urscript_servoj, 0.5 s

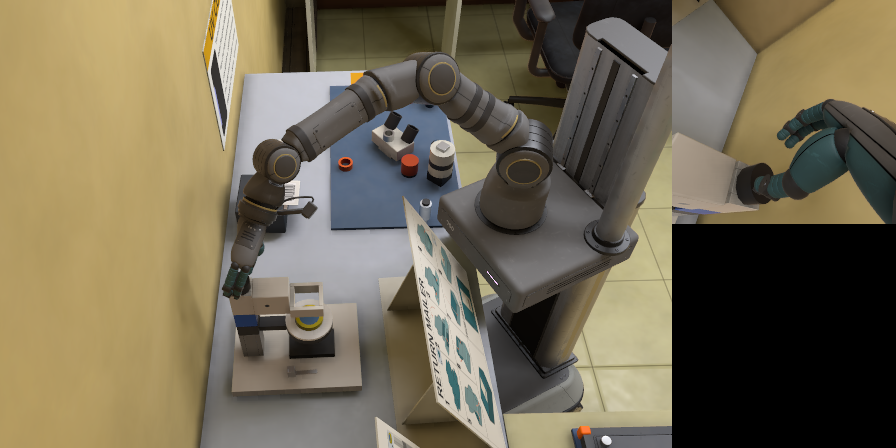R joints 38 44 51 71 -8 38 -52, 653 13 276, 25 -5 -97, 70 70 15, 45, tips 13 10 105, 17 68 105, 4 68 105. Torso joints 573. Base. Camera 792 702 1225, -27 -59 -76, -89 45 -3
servoj([0.6592, 0.7601, 0.8910, 1.2362, -0.1395, 0.6604, -0.9013])
rq_move(111)
set_thumb([0.013, 0.010, 0.105])
set_index([0.017, 0.068, 0.105])
set_middle([0.004, 0.068, 0.105])
set_torso([0.573])
set_base([0.000, 0.000, 0.0000])

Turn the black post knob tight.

servoj([0.7442, 0.8486, 1.0269, 1.2080, -0.1708, 0.7396, -1.2699])
set_thumb([0.012, 0.010, 0.104])
set_middle([0.004, 0.069, 0.105])
set_base([0.000, 0.000, 0.0003])
